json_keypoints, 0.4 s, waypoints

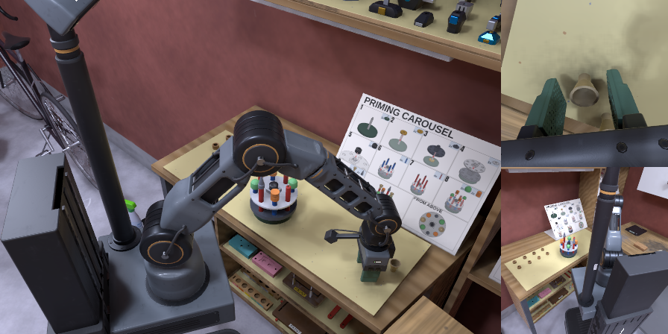R 516 -107 41, -1 0 -100, 29 96 0, 46. Base. Camera 79 -675 922, 19 74 -64, 97 -26 -2
{"arm": {"points": [518.1, -107.3, 160.9, 506.8, -138.3, 41.0, 526.0, -75.6, 40.9]}, "base": [0.0, 0.0, 0.000]}

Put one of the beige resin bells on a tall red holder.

{"arm": {"points": [517.9, -107.3, 151.9, 506.8, -138.2, 31.9, 526.0, -75.5, 31.9]}}
